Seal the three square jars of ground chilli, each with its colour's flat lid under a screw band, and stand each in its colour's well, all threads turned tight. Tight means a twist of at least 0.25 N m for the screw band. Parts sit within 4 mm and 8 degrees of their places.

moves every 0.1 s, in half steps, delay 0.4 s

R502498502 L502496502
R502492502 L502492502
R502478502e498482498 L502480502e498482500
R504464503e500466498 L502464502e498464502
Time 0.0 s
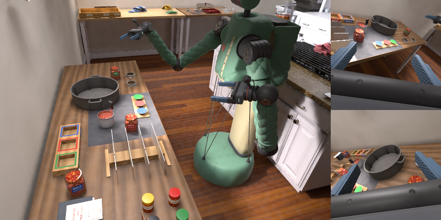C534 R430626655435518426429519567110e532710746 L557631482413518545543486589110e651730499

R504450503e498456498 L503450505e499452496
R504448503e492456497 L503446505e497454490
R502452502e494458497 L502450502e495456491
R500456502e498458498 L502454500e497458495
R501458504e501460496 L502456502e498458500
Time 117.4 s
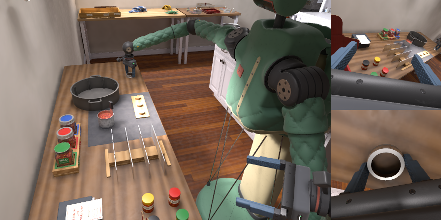C534 R434699661501600500428500569069e554607675 L544611340412518544542486589110e637710357

R502434498
R501414492500498500500
R499402478500492500500
R495400461500486500500
R492414438500478500500
R487434417500472500500
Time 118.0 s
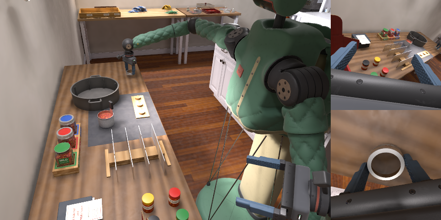C534 R434691661500600500428500569069e556605676 L544611340412518544542486589110e637710357

R485456401500468500500
R484476395500464500500
R483486393498462500500
R485488391498462500500
R485490391500462500500
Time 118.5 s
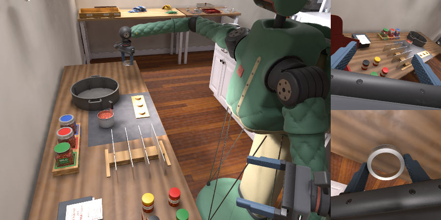C534 R432668648500600500418500557069e555603676 L544611340412518544542486590110e638710357

R485490393500462500500e438518469
R483490389500462500500
R483488389500462500500
R485490393498464500500
R485488393498464500500
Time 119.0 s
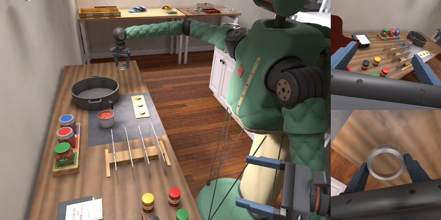C534 R427665619500600500403500525069e542608671 L544611340412518544542486589110e637710357

R485488393500462500500
R485490391500462502500
R483490391500462502500
R485488393500464500500
R485490393500464500500
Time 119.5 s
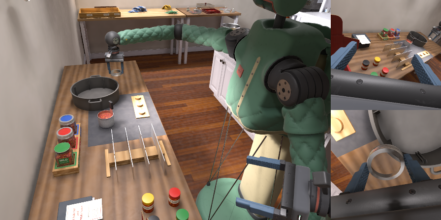C534 R421663590501600500401501489069e526613661 L544611340412518544542486589110e638710357

R484490395500462500500e430506434
R484490395498462500500e433508430
R485488393498462502500e433508426
R485490393500462502500e436510423
R485490393500464500500
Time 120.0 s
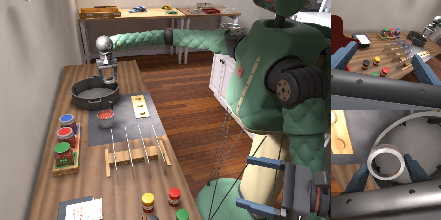C534 R416661560500600500411500455069e508619646 L544611340412518544542486589110e638710357

R483490393500464500500
R484490397500462502500
R484490397500462502500
R484490395500464500500
R485490393498462500500
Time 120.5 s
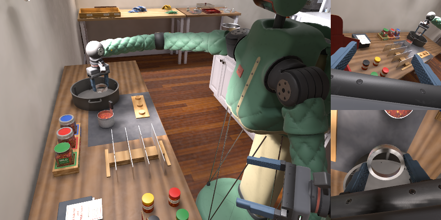C534 R411659530501600500433500426069e491620627 L544611339412518544542486589110e638710357

R485490393498462502500
R484490399500464502500
R484488399500464500500
R484490395500462500500
R484490397498462502500
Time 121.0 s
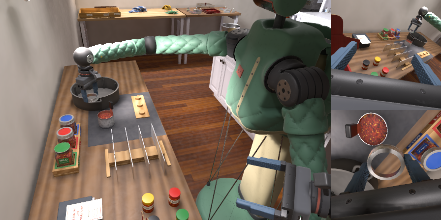C534 R406657501501600500464500407069e477620604 L544611339412518544542486589110e638710357

R482488395498462502500
R484490395500462502500
R484492395500462502500
R484492395500462502500
R484500399500464500500
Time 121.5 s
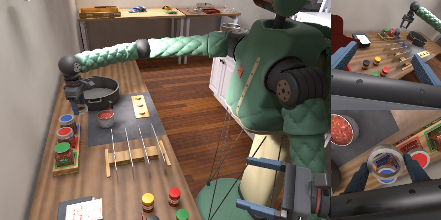C534 R401655471501600500499500400069e467617578 L544611339412518544542486589110e638710357

R485512405500466500500
R489530422498472502500
R492546444498480502500
R496546473498488502500
R499536492
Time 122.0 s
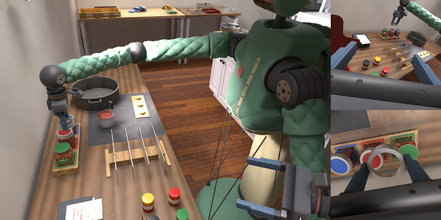C534 R395655439501600501537500407069e463611543 L544611339412518544542486589110e638710357

R501518504
hold
hold
hold
hold
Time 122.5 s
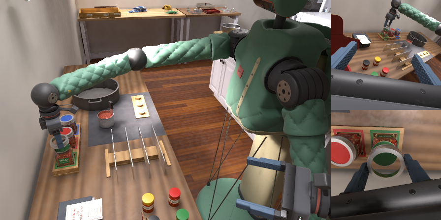C534 R393665428500600500549500413069e464615534 L544611339412518544542486589110e638710357

hold
R501498504
R501498506
hold
R501496504
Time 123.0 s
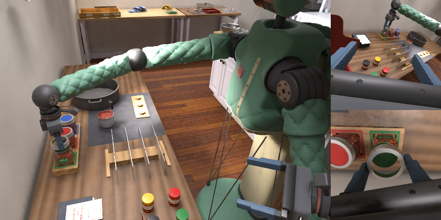C534 R393666428500600500549499413069e464615534 L544611339412518544542486589110e638710357

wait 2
R504498503
R504502503502500500500
R503506505
R503508505
R503508505
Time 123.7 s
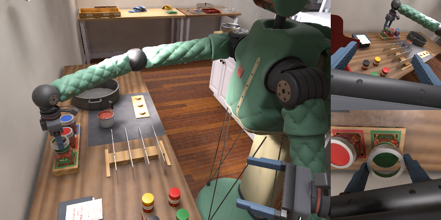C534 R393666429500600499549499413069e464615535 L544611339412518544542486589110e638710357

R504508503
R504508503
R504508503
R502506502
R502506502
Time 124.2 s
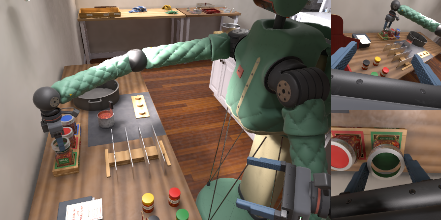C534 R393668429500600500549500413069e464616535 L544611339412518544542486589110e638710357

R502508502e505516478
R501508504
R501508504
R502508502
hold
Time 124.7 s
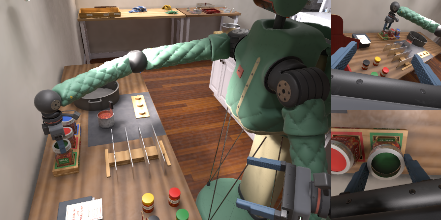C534 R394672429500600501549500413069e464618535 L544611339412518544542486589110e638710357

R504496503
hold
hold
hold
hold
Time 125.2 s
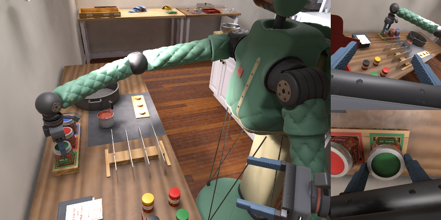C534 R393674429500600501549501413069e465620535 L544611339412518544542486589110e638710357

hold
R504496501500526500500
R504496501500556500500
R502498502500582500500
R500498502498598500500
R502498502500606500500
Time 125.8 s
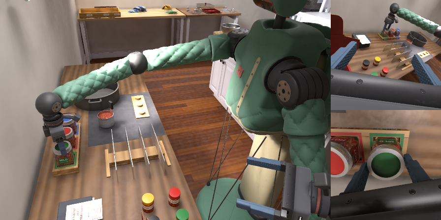C534 R393674429500600501547501412069e465620535 L544611339412518544542486589110e638710357

R502498502500608500500e507520477
R502498502500606500500
R502498502500606500500
R502498502500606502500
R502498502500608502500
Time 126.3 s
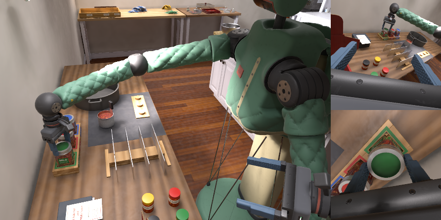C534 R394674429500600501464501407069e465622534 L544611339412518544542486589110e638710357

R499498504500606500500e508522475
R499498504500606500500
R502498502500608502500
R502498502500606502500
R501498504500608502500
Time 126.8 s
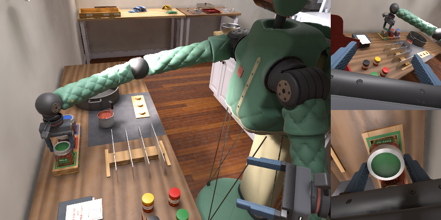C534 R394674429501600500402501482069e466626533 L544611339412518544542486589110e638710357

R501498504500612500500e509522475
R501498504500614500500
R502498502502612500500
R501498504500612500500
R501498504500614500500e512524471
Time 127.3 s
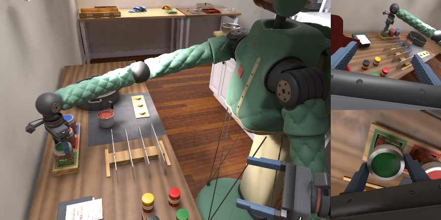C534 R393675429500600499433501575069e468631532 L544611339412518544542486589110e638710357

R501498504502608500500
R502500502502592500500
R502498502500578500500
R502498502500562500500
R502498502500548500500
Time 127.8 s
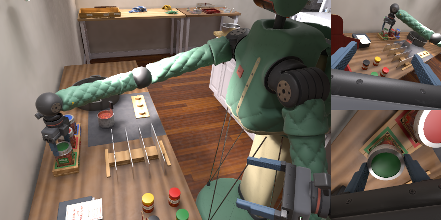C534 R393675429500600499532501595069e470638530 L544611339412518544542486589110e638710357

R502498502500536500500
R502498502500526500500
R502498502500520500500
R502498502500516500500
R502498502500514500500
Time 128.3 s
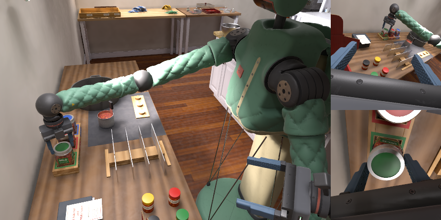C534 R393675429500600500581500558069e472641527 L544611339412518544542486589110e638710357

R502498502500512500500
R502498502500514500500
R502498502500514500500
R502498502500514500500
R502498502500512500500
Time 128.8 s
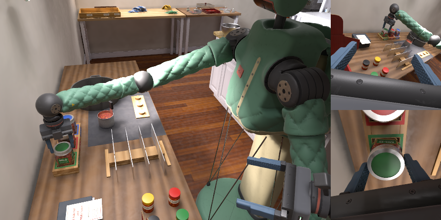C534 R393675429500600500590500543069e472642526 L544611339412518544542486589110e638710357

R502496502500498500500
hold
hold
hold
hold
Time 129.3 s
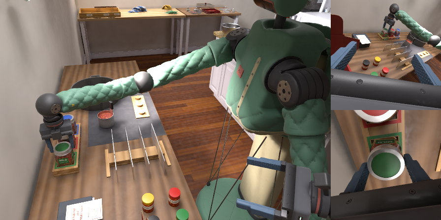C534 R393675429500600501594500535069e472643526 L544611339412518544542486589110e638710357

R504496503500500500516
hold
hold
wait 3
R502482502
R505464507498500502500
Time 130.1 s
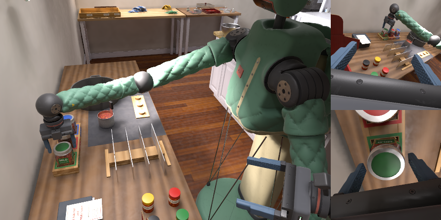C534 R393675429500600501593500536085e472643526 L544611339412518544542486589110e638710357

R516442518497500506500
R528432534497500510500e485478552
R543438554494500515500e483476597
R557456570491500519500e492490620
R566472576491500521500e506514618
R570482578491500523500
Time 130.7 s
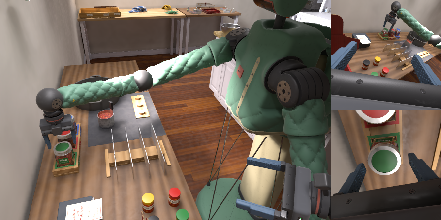C534 R395668431498600500593502536085e471642529 L544611339412518544542486589110e638710357

R570488578491500523500
R568488578491500523500
R570490580491498523500
R572490581491498523500
R570488580491500523500
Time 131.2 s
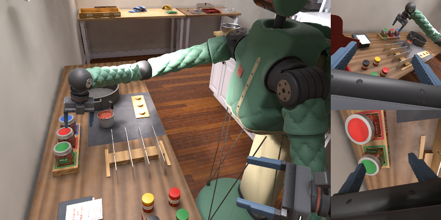C534 R410657448479597493591522535085e471642562 L544611339412518544542486589110e638710357

R568488578491500521500
R570486580491500521500
R568486578493500523500
R563488571493500521500e555516584
R557490566493500519500e556518574
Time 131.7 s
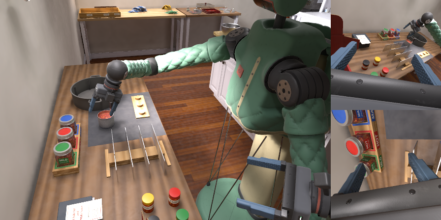C534 R429654469457589485583546533085e481649592 L544611339412518544542486589110e638710357

R544492550494500513500
R528494532497500510500
R514494516
R505498507
hold
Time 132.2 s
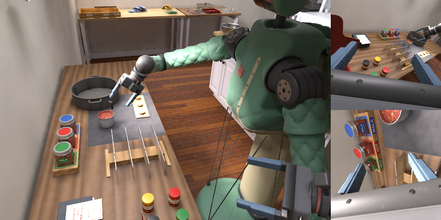C534 R446651489440577478571564529085e496653618 L544611339412518544542486589110e638710357

R502498502
hold
hold
hold
hold
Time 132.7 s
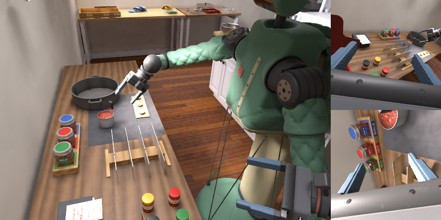C534 R450651493436574477568567528085e501653623 L544611339412518544542486589110e638710357

hold
hold
hold
hold
hold
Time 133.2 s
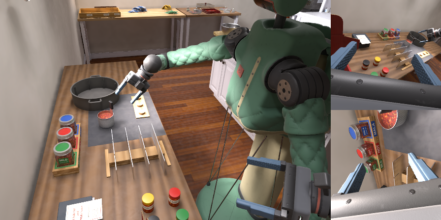C534 R450650493437574477568567528085e500653623 L544611339412518544542486589110e638710357

hold
hold
hold
hold
hold
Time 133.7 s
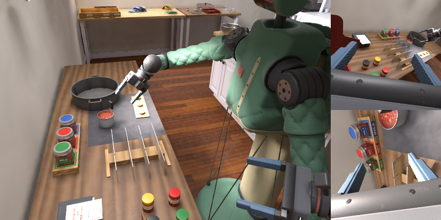C534 R450650493437574477568567528085e500653623 L544611339412518544542486589110e638710357

done
